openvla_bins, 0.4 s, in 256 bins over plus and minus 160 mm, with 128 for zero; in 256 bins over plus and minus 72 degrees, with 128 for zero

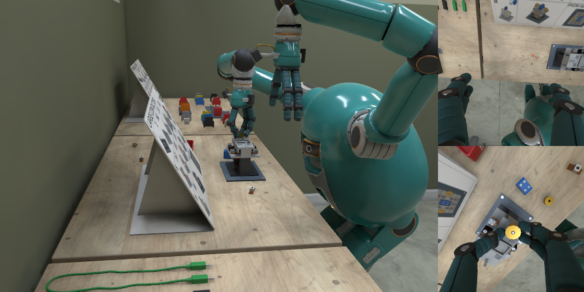R 69 -44 1150, -3 94 33, 68 -22 70, 21, tips 0 -18 145, 12 20 146, -12 20 146. L 146 -91 812, -3 95 32, -14 -32 94, 126, tips 0 75 145, 12 -74 147, -12 -74 147. Base. Camera 443, 3 -95 -32

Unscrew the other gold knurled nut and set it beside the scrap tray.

128 127 130 125 210 156 43 128 128 128 128 128 128 128 128 128 128 128 128 128 128 128 255 128 128 128 128 128 128 128 128 128 128 128 128
